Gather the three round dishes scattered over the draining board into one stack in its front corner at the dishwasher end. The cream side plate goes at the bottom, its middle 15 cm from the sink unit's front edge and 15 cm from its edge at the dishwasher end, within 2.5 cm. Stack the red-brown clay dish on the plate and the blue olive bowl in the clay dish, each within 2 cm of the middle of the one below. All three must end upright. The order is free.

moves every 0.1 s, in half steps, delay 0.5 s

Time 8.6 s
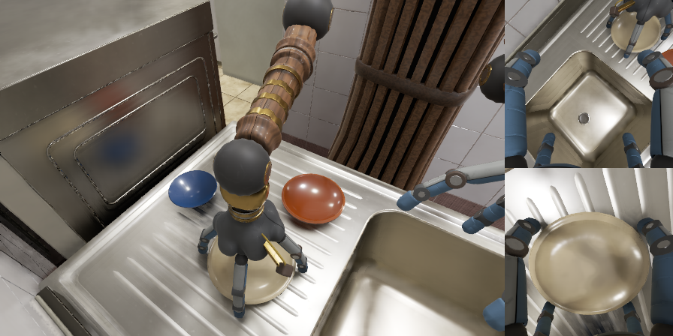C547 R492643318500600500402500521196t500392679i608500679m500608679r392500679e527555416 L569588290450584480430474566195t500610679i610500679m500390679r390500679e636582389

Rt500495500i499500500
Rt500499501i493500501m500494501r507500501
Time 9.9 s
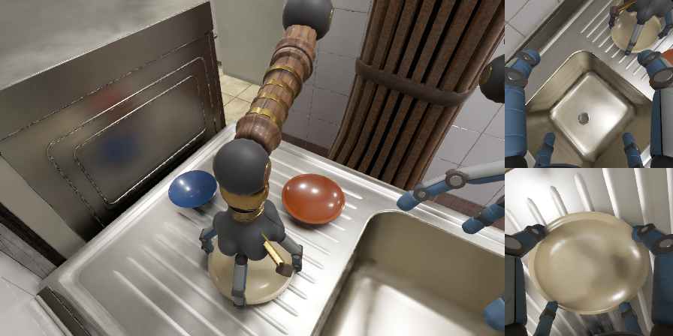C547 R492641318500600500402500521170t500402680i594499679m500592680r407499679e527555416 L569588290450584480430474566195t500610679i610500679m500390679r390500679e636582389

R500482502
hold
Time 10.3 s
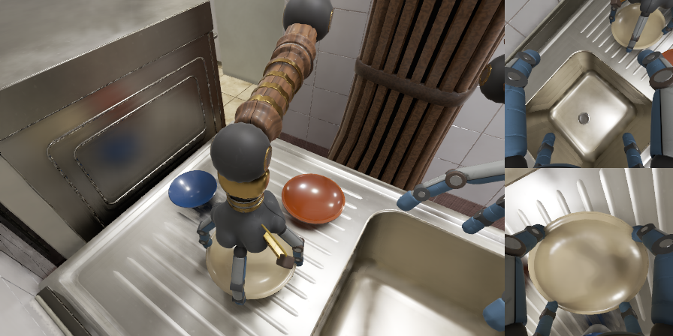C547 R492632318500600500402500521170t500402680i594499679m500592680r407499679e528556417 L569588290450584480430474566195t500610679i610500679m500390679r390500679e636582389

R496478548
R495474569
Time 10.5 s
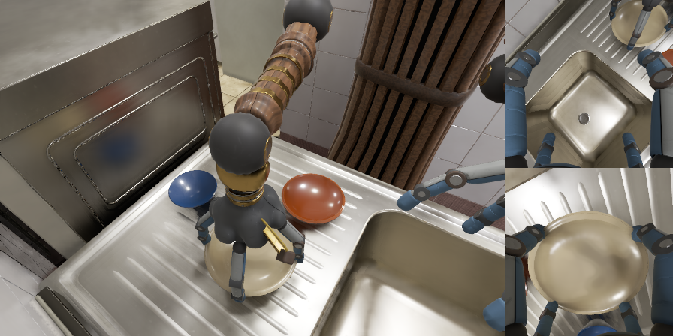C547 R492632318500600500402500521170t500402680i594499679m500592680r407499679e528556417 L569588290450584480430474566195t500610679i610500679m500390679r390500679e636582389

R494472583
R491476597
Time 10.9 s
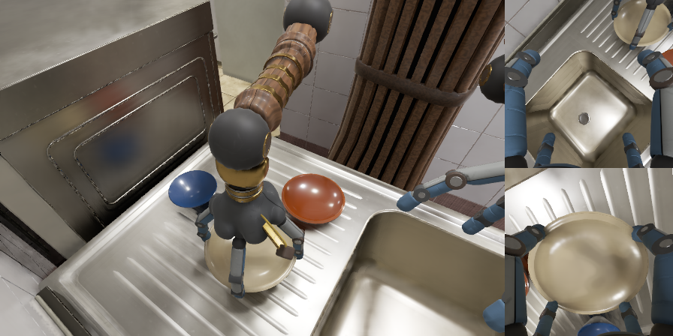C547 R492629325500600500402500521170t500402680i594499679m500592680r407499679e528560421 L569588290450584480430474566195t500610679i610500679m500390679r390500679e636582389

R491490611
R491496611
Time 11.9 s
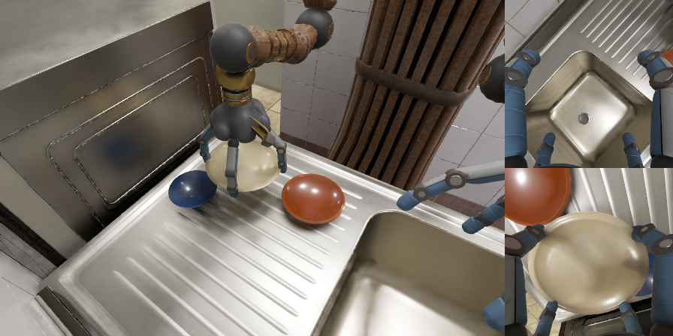C547 R487624378500600499402500521170t500402680i594499679m500592680r407499679e542580464 L569588290450584480430474566195t500610679i610500679m500390679r390500679e635582389

R501550512
R500536502
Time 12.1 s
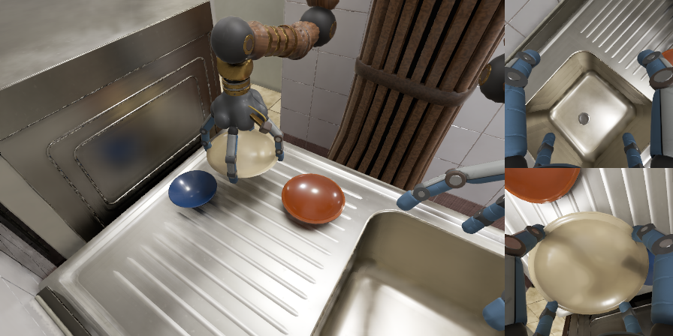C547 R487627389500600499402500521170t500402680i594499679m500592680r407499679e546581472 L569588290450584480430474566195t500610679i610500679m500390679r390500679e635582389

R502524502m500493501
R502510502t500503501
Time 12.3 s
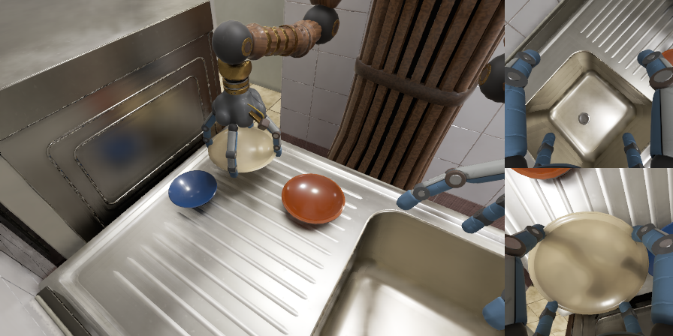C547 R486635395500600500402500521170t500402680i594499679m500592680r407499679e548582476 L569588290450584480430474566195t500610679i610500679m500390679r390500679e635582389

hold
R500498502
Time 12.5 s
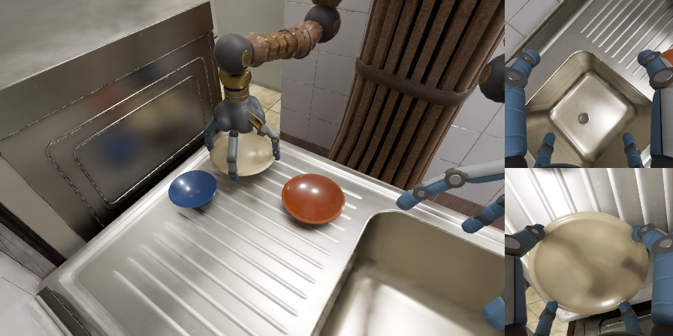C547 R486640396500600500402500521170t500402680i594499679m500592680r407499679e549582478 L569588290450584480430474566195t500610679i610500679m500390679r390500679e635582389

Rr509502501
R500500502t500502500i493501501m500495500r507501501
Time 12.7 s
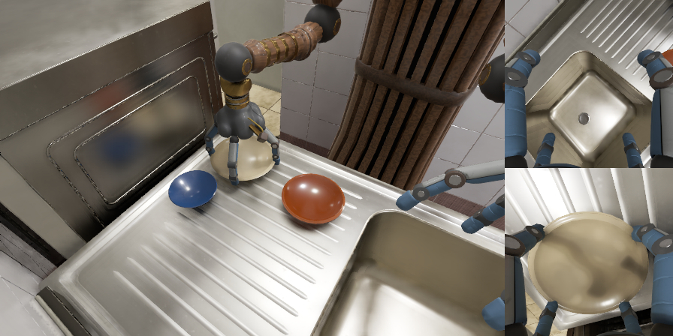C547 R486642396500600500402500521170t500402680i594499679m500592680r407499679e550582478 L569588290450584480430474566195t500610679i610500679m500390679r390500679e635582389

Rt500501500i498500500m500498500r502500500
Rt500499500i501500500m500501500r499500500
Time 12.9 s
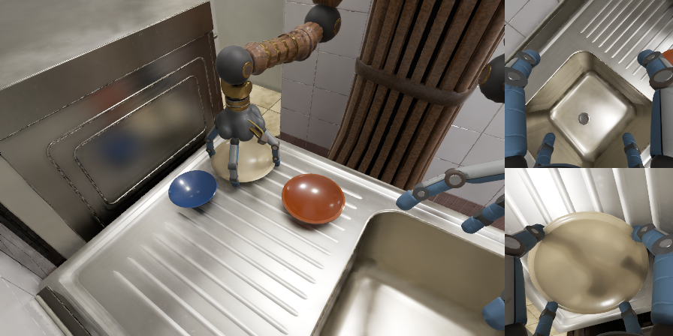C547 R486643396500600500402500521170t500402680i594499679m500592680r407499679e550582478 L569588290450584480430474566195t500610679i610500679m500390679r390500679e635582389

Rt500498500i501500500r499500500
Rt500498500i502500500m500502500r498500500
Rt500498500i502500500m500502500r498500500
Rt500495500i506500500m500507500r494500500
Rt500494500i511501500m500513500r488501500
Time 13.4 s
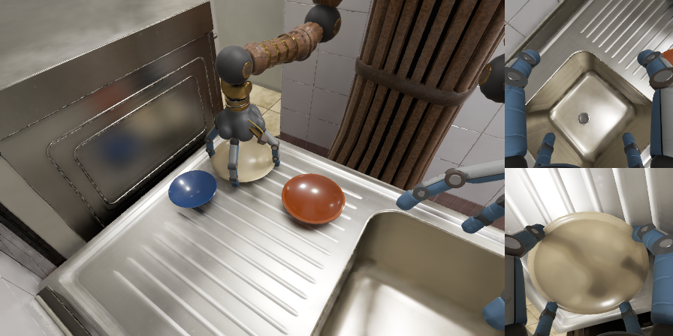C547 R486643396500600500402500521175t500400680i596499679m500594679r404499679e550582478 L569588290450584480430474566195t500610679i610500679m500390679r390500679e635582389

Rt500494500i511501500m500513500r488501500
Rt500495499
Rm500503500
hold
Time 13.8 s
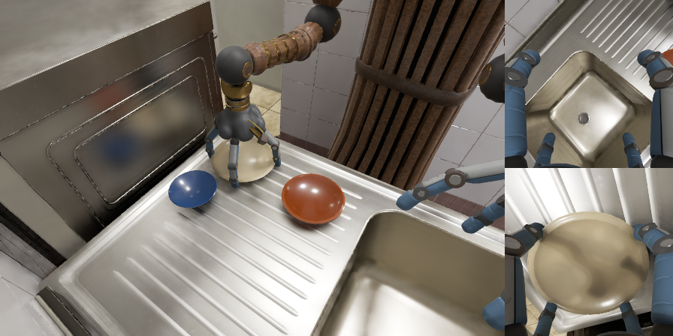C547 R486643396500600500402500521179t500398680i599499679m500596679r402499679e550582478 L569588290450584480430474566195t500610679i610500679m500390679r390500679e635582389

R502496502
R500480502
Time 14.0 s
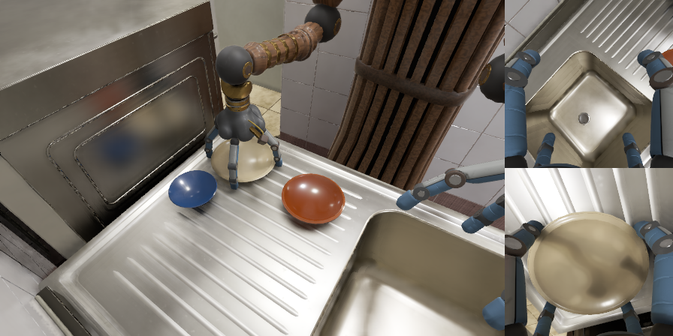C547 R486643396500600500402500521194t500393680i607500679m500607679r393500679e550582478 L569588290450584480430474566195t500610679i610500679m500390679r390500679e635582389

R500462502
R500442502496500500500
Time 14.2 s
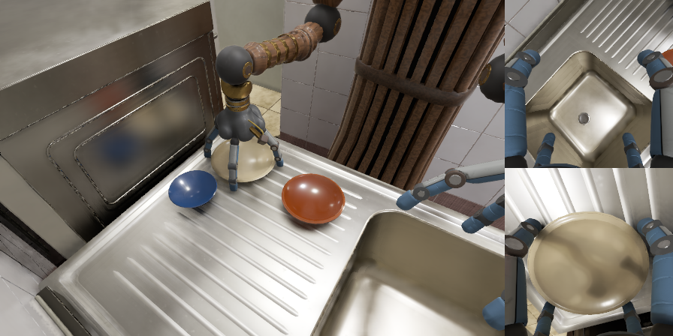C547 R486643396500600500402500521196t500391679i610500679m500609679r390500679e550582478 L569588290450584480430474566195t500610679i610500679m500390679r390500679e635582389

R502430502492500503500
R506424502484500505500
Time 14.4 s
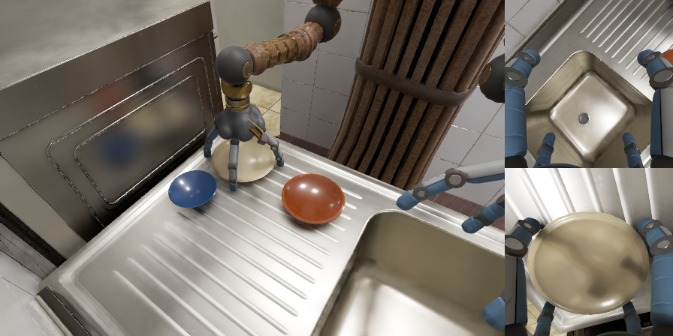C547 R486643396500600500402500521196t500390679i610500679m500610679r390500679e550582478 L569588290450584480430474566195t500610679i610500679m500390679r390500679e635582389

R514426497475500508500
R523436488469500510500
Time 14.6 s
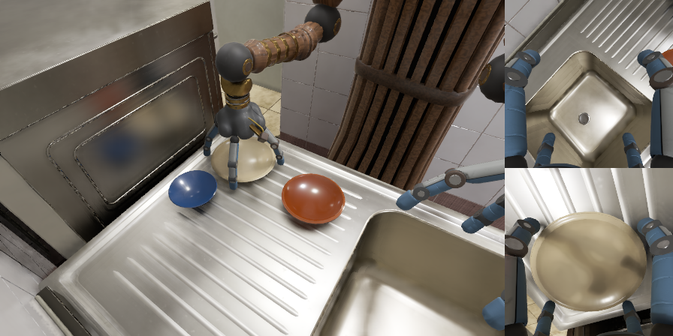C547 R486637396500600500402500521196t500390679i610500679m500610679r390500679e550582478 L569588290450584480430474566195t500610679i610500679m500390679r390500679e635582389

R535450479467500511500
R544468473467500511500
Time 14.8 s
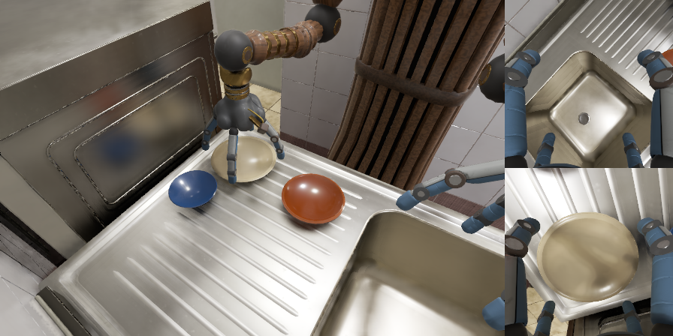C547 R486631396499600497402500521196t500390679i610500679m500610679r390500679e550582478 L569588290450584480430474566195t500610679i610500679m500390679r390500679e635582389

R550484466469500510500
R559494457471498508500
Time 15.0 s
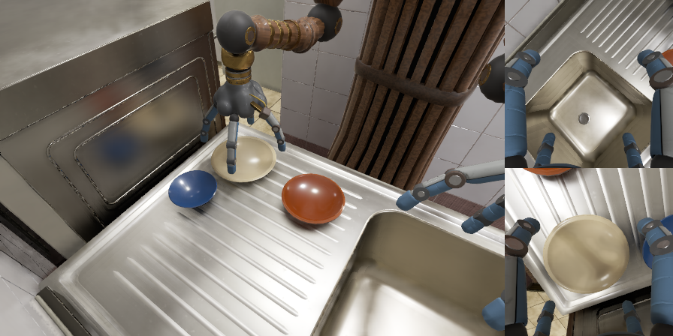C547 R488621394495599485402498521196t500390679i610500679m500610679r390500679e553582482 L569588290450584480430474566195t500610679i610500679m500390679r390500679e635582389

R565502453474498506500
R572506446482498501500
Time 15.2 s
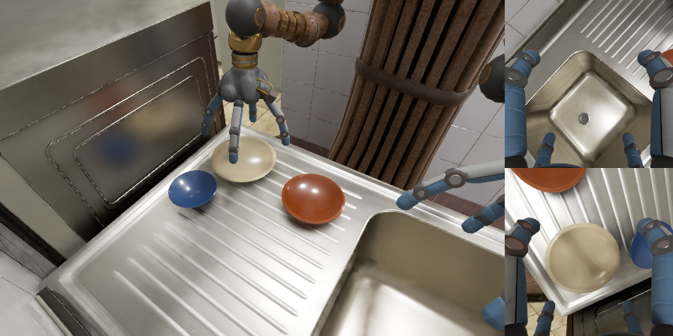C547 R492616391491596473402497522196t500390679i610500679m500610679r390500679e557582488 L569588290450584480430474566195t500610679i610500679m500390679r390500679e635582389

R578506440494498496500
R579506436502500494500
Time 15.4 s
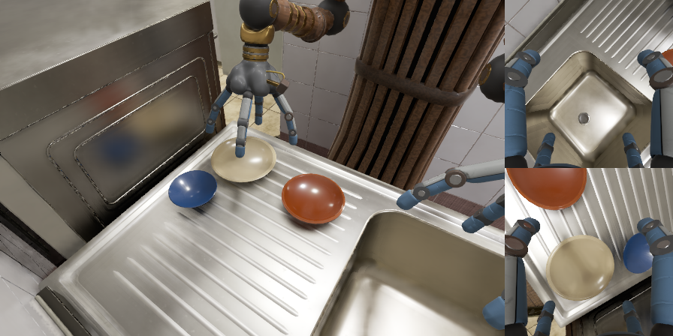C547 R496615388488593465403496522196t500390679i610500679m500610679r390500679e561581494 L569588290450584480430474566195t500610679i610500679m500390679r390500679e635582389

R577508438506500494500
R570510444506498494500
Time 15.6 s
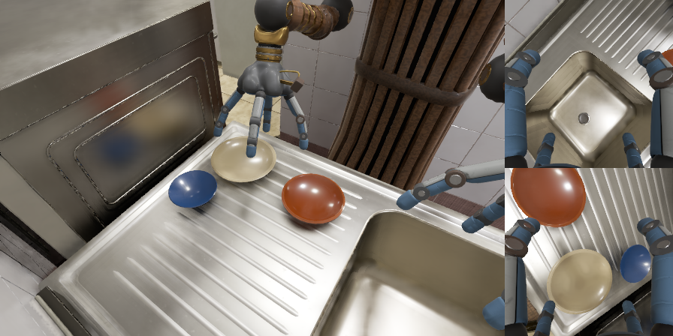C547 R502615382486589457403495522196t500390679i610500679m500610679r390500679e565580498 L569588290450584480430474566195t500610679i610500679m500390679r390500679e635582388

R561512453506498494500
R549512462506500496500
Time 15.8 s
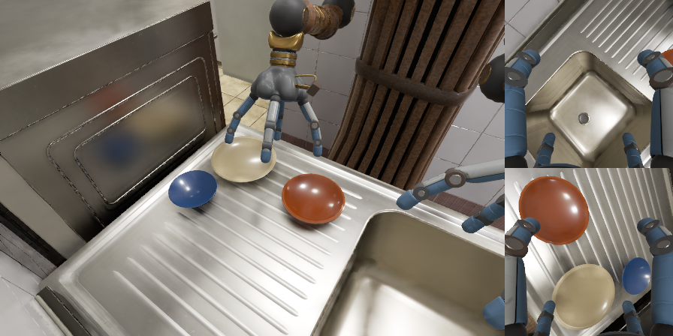C547 R511616376487588454402497521196t500390679i610500679m500610679r390500679e565580498 L569588290450584480430474566195t500610679i610500679m500390679r390500679e635582388

R538510471506500496500
R523506486
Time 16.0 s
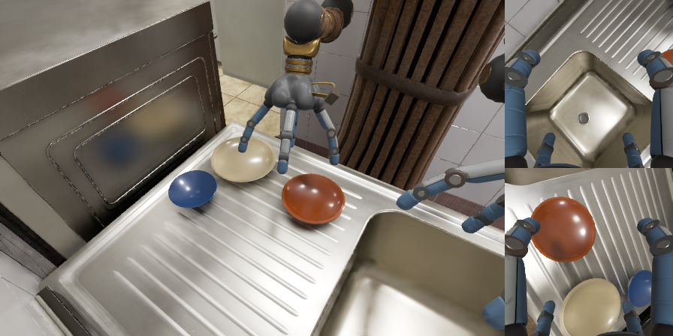C547 R519617368489589456402499522196t500390679i610500679m500610679r390500679e562581493 L569588290450584480430474566195t500610679i610500679m500390679r390500679e635582388

R508502497
hold
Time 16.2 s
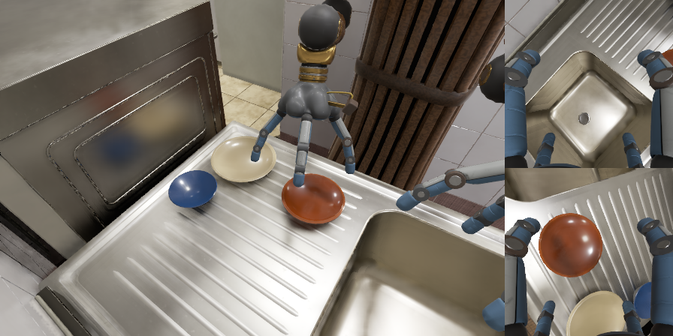C547 R527619361491591459402500521196t500390679i610500679m500610679r390500679e560582489 L569588290450584480430474566195t500610679i610500679m500390679r390500679e635582388

hold
hold
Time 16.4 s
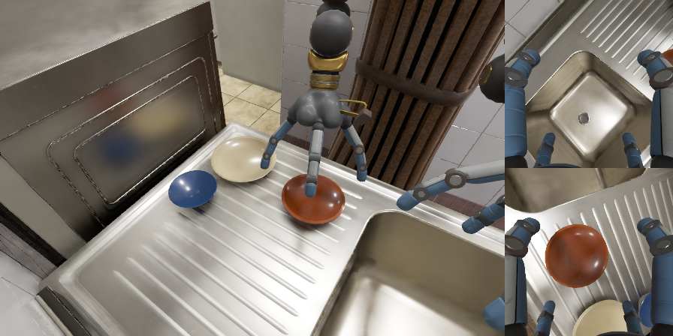C547 R531620359492592461402501522196t500390679i610500679m500610679r390500679e558582485 L569588290450584480430474566195t500610679i610500679m500390679r390500679e635582389

hold
R498514498512500499500t500506500i495500500m500495500r506500500
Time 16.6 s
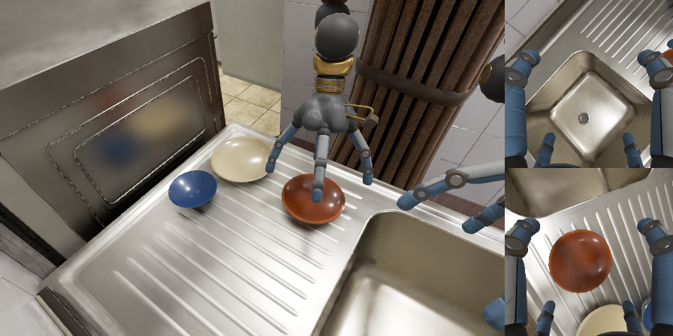C547 R531620358493592461402501522196t500390679i610500679m500610679r390500679e558582485 L569588290450584480430474566195t500610679i610500679m500390679r390500679e635582389

R497530492524500496500t500512500i489500500m500489500r511500500
R497532490530500494500t500512500i489500500m500489500r511500500
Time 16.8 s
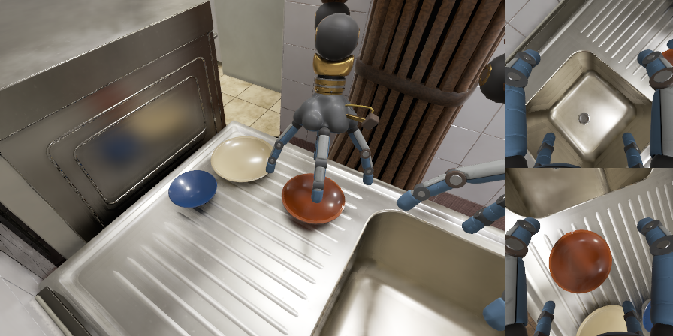C547 R531620358493592461402502521196t500390679i610500679m500610679r390500679e558582485 L569588290450584480430474566195t500610679i610500679m500390679r390500679e635582389

R497530492532500494500t500506500i498500500m500497500r502500500
R497530492534500493500t500502502i493500502m500493502r507500502
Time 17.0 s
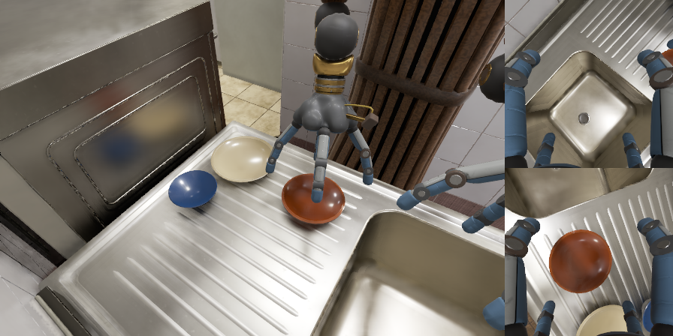C547 R531620358493592461402502521196t500390679i610500679m500610679r390500679e558582485 L569588290450584480430474566195t500610679i610500679m500390679r390500679e635582389

R500532494532500494500t500495500i499500500m500499500r501500500
R500536496524500496500t500500499i497500499m500498499r502500499
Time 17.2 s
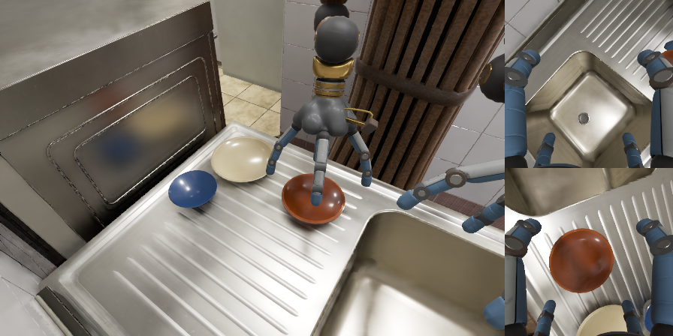C547 R531624358494595469402501521188t500397679i604500679m500604680r397500679e555582479 L570588290450584480430474566195t500610679i610500679m500390679r390500679e635582388

R500540498516498497500t500503499r500500499
R500536502508500497500t500504500i497500500m500497500r503500500
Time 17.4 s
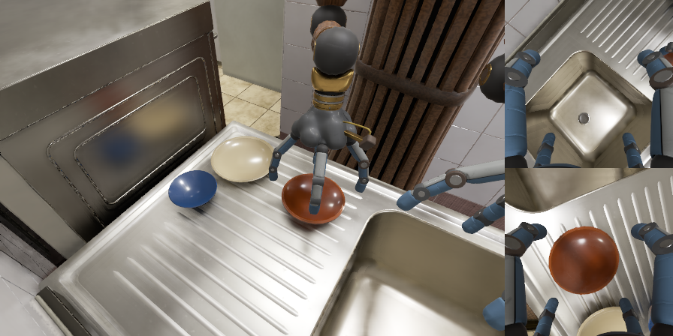C547 R531627357496598480402501522176t500403679i599500679m500598680r401500679e551581471 L569588290450584480430474566195t500610679i610500679m500390679r390500679e635582388

R498526504t500513502i481500502m500481502r519500502
R498514502t500502500i497500500m500497500r502500500
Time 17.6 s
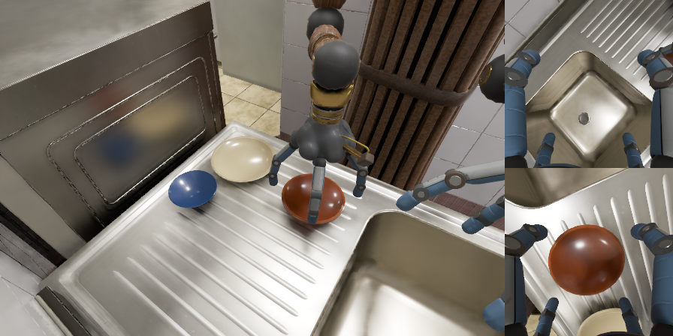C547 R531631356499600492402500522175t500402680i596500680m500596681r404500680e548580463 L569588290450584480430474566195t500610679i610500679m500390679r390500679e635582389

Rt500508501i488500501m500488501r511500501
R500498502t500494498i510500498m500510498r491500498
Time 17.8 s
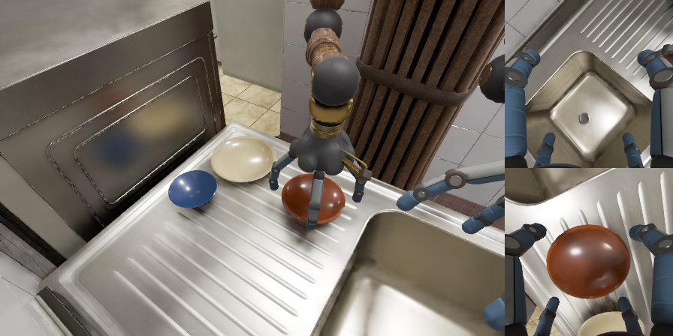C547 R531637356500600500402500521173t500404679i596500679m500596679r404500679e546579459 L569588290450584480430474566195t500610679i610500679m500390679r390500679e635582389

Rt500495499
hold
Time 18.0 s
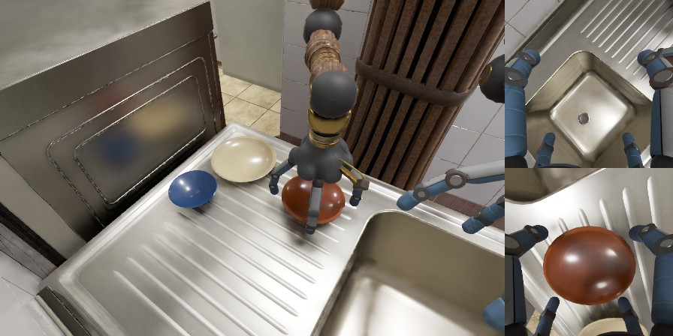C547 R531639356500600501402500522164t500407680i591500680m500591680r409500680e546579459 L569588290450584480430474566195t500610679i610500679m500390679r390500679e635582389

hold
Rr498500500
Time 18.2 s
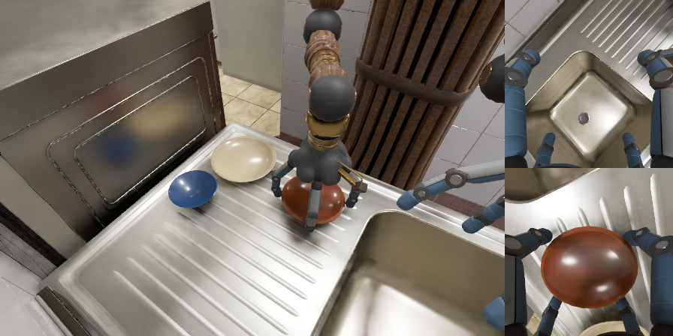C547 R531640356500600500402500522154t500411680i585500680m500585681r414500681e546579459 L569588290450584480430474566195t500610679i610500679m500390679r390500679e635582389

Rt500509500i496500500m500497500r503500500
Rt500514500i491500500m500491500r509500500
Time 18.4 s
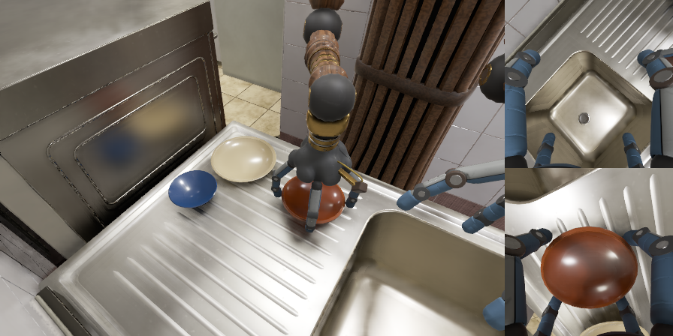C547 R531640356500600500402500522168t500406679i593500679m500593679r408500679e546579459 L569588290450584480430474566195t500610679i610500679m500390679r390500679e635582389

Ri487500500m500488500r512500500
Ri487500500m500488500r512500500
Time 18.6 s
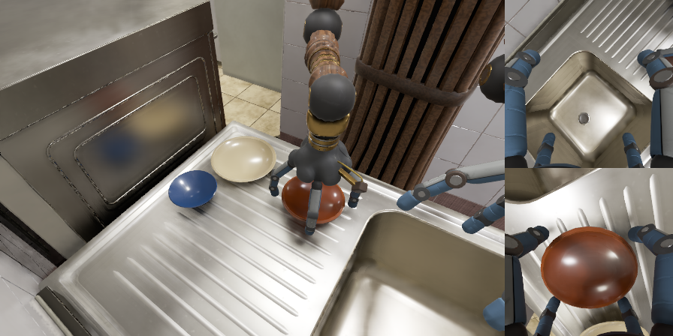C547 R531640356500600500402500522170t500405679i595500679m500595679r406500679e546579459 L569588290450584480430474566195t500610679i610500679m500390679r390500679e635582389

Rt500503500i487500500m500488500r512500500
Rt500503500i487500500m500488500r512500500
Rt500505500i500500501m500489500r503500500
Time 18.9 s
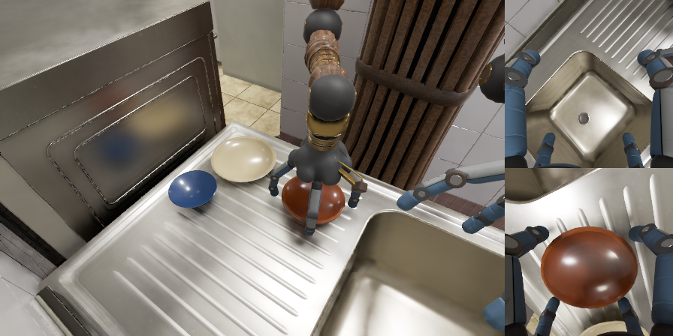C547 R531640356500600500402500522164t500410679i593500679m500593679r407500679e546579459 L569588290450584480430474566195t500610679i610500679m500390679r390500679e635582389

Rt500496500i497500500m500498500
Rt500500501i491501500m500494500r508501500
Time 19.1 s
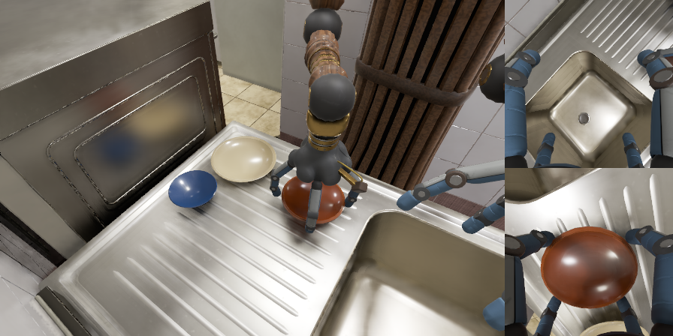C547 R531640356500600500402500522148t500418679i584500678m500585679r415500679e546579459 L569588290450584480430474566195t500610679i610500679m500390679r390500679e635582389

Rt500505500i484501499m500488500r514500500
R500496502t500508500i484501499m500485499r516501499
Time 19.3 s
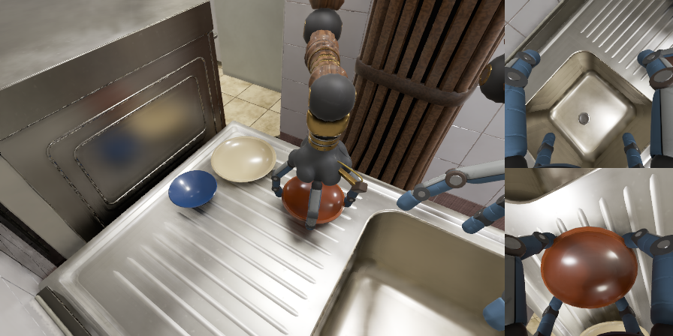C547 R531640356500600500402500522140t500419679i578500678m500578679r421500679e546579459 L569588290450584480430474566195t500610679i610500679m500390679r390500679e635582389

R500488502
R500478502
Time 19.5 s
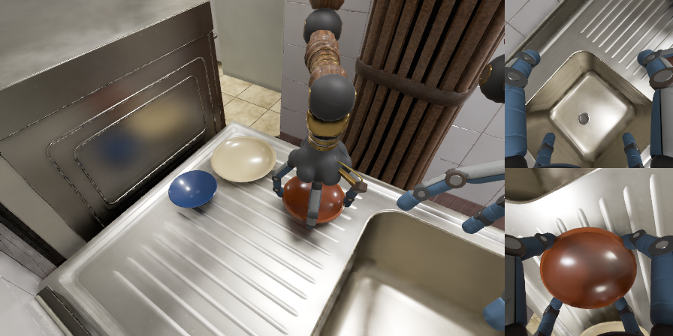C547 R531640356500600500402500522140t500418679i578499679m500577679r422499679e546579459 L569588290450584480430474566195t500610679i610500679m500390679r390500679e635582389

R500468502
R500460502i485501499
R500456502
